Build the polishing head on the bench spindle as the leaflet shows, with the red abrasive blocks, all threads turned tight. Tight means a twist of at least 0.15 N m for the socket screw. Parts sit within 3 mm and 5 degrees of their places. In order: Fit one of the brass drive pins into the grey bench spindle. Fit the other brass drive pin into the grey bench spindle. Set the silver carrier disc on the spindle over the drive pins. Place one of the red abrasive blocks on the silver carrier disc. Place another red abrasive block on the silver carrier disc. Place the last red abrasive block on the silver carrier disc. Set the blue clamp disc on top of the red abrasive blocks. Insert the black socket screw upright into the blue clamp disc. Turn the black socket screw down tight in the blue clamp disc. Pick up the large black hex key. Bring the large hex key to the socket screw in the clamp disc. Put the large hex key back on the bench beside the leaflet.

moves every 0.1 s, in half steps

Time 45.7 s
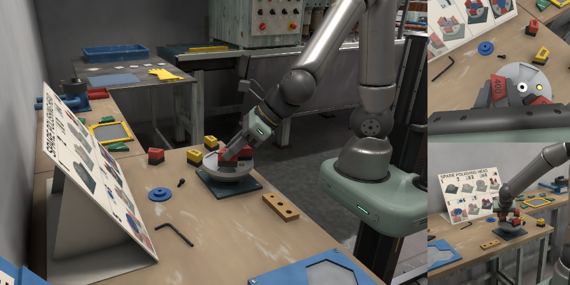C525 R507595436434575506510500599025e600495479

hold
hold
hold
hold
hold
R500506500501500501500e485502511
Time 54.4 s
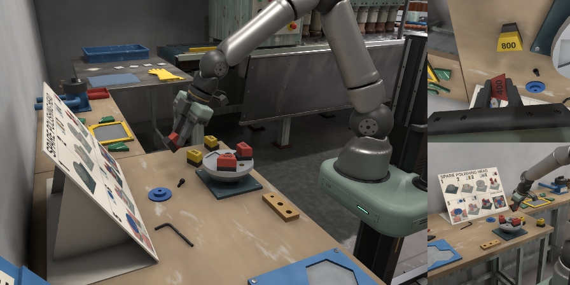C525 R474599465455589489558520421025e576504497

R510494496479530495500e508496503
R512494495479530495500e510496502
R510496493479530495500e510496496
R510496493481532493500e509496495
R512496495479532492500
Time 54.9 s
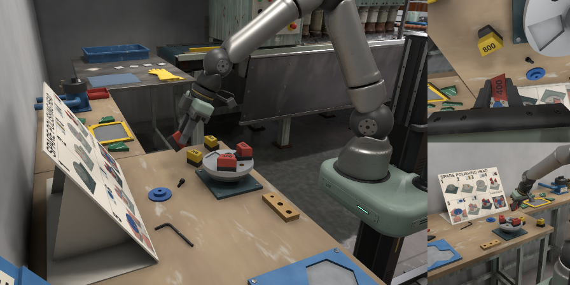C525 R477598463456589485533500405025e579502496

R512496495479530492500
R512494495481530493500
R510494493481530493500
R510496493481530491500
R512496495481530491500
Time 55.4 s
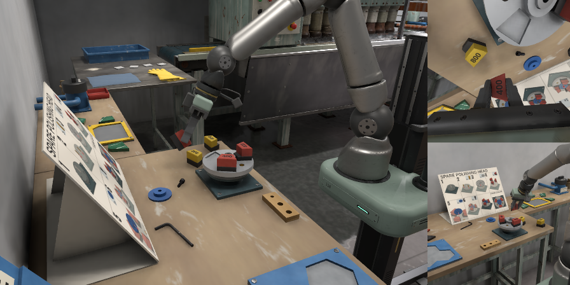C525 R480597462458589481503480402025e581501495

R513494494481530491500
R512494495481532491500
R509496495481532491500
R512496495481530491500
R512496495481530491500
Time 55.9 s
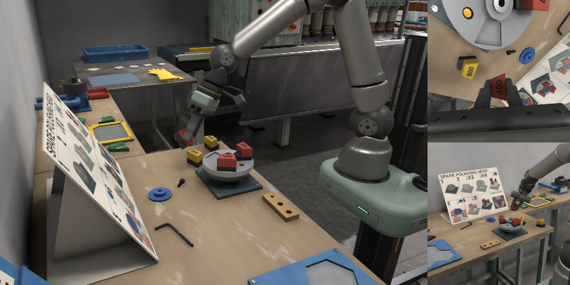C525 R484595460459588476472463411025e584500493

R512496495481530491500
R510496493482530489500
R512494495482530489500
R512494495482530489500
R512494495481530488500
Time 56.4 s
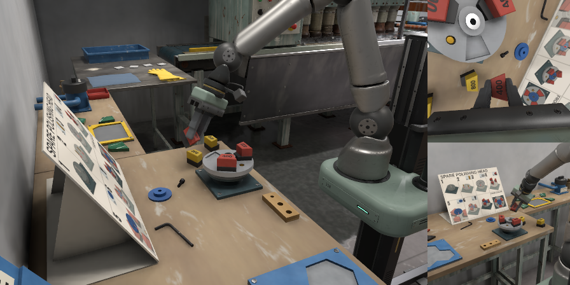C525 R486594459461588473447454429025e587499491

R510496493481530488500
R510496493481530488500
R512496495482530486500
R512496495484530488500
R510494493484530488500
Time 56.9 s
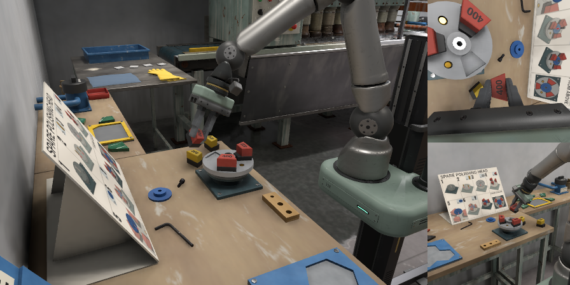C525 R490593457463587468422452459025e589498490

R510494493482530486500
R512496495482530486500
R512496495482530486500
R512494495482530486500
R512494495484530485500
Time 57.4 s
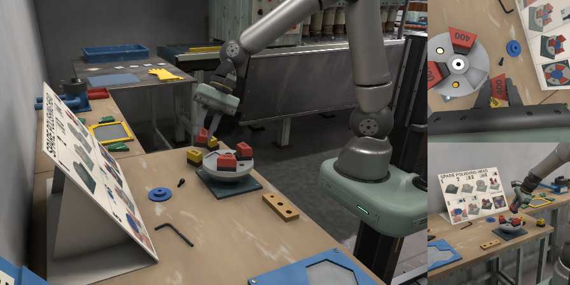C525 R493592456464586464409459492025e592497488

R512496495484530485500
R512496495482530484500
R512496495482530484500
R510494493484530485500
R510494493484530485500
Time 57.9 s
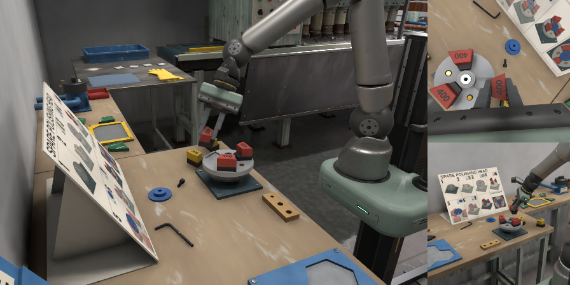C525 R496591454466585460406474524025e594496487

R512496495484530485500
R512498495484528482500
R512500495484528482500
R509508495485526484500
R509516495486524488500
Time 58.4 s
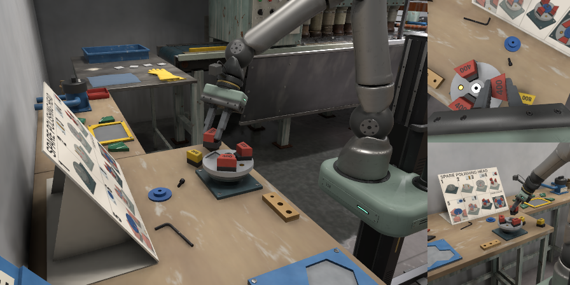C525 R499591452468584456414494551025e595496486

R506526497490516492500
R504528499496508496500
R500520500
hold
hold
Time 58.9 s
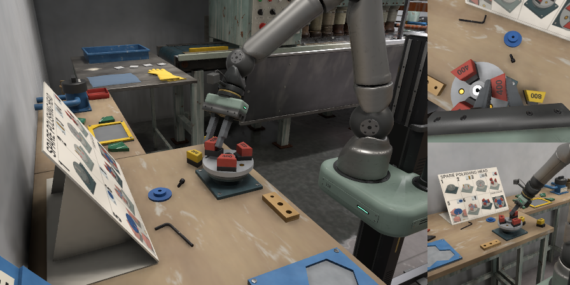C525 R500596452468584455419500558025e593497487

hold
R501504501
R501512501e495502510
R500516500500502500500e492504512
R500516500
R500510500
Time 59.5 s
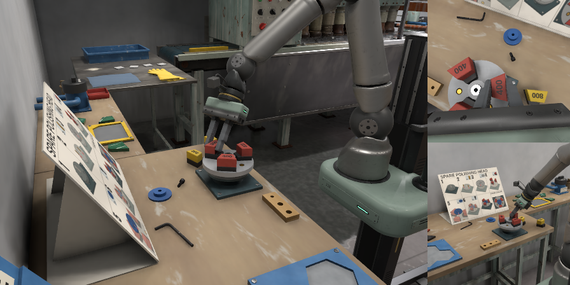C525 R500599452468584456419500559025e592497489

hold
hold
R500502500500500500520
hold
hold
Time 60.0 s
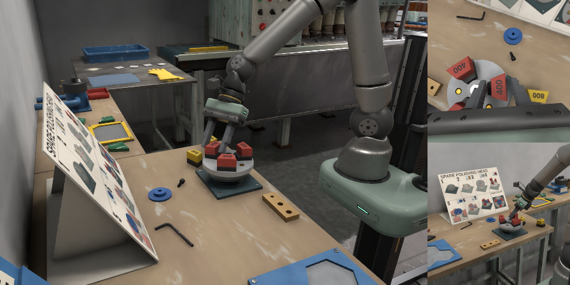C525 R500600452468584455419500559045e591497489

hold
R500496500
R497476500
R490458492499496501500
R466466474497490503500
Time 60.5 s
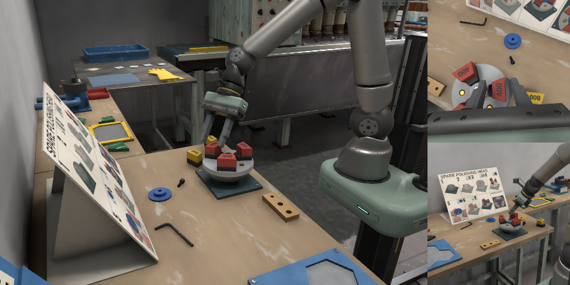C525 R498594451468583454418500557045e593497488

R440486455493484504500
R425512444490480504500
R424528442491478505500
R422536441491478505500
R424536442491480505500
